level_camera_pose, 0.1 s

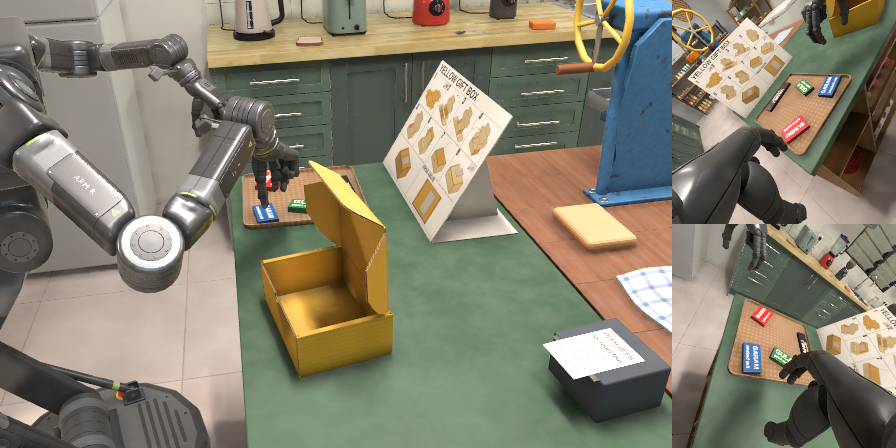R -147 570 1151, -1 100 -1, 30 1 96, 60, tips 15 9 125, 24 84 125, 6 85 125, -10 40 66, -21 39 59. L -320 569 1492, -1 100 0, -96 -1 29, 74, tips 15 -2 125, 24 -91 125, 6 -91 125, -10 -41 66, -22 -40 59. Base. Camera 688, -1 49 87, 100 3 0
R463642538499600499530501596060t500500500i500500500m500500500r500500500l500500500 L420642623499600500404499529074t500500500i500500500m500500500r500500500l500500500 B500500500

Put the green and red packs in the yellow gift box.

R468644549500600500529500596061t500499500i500500501 L431644618500600500404500528074
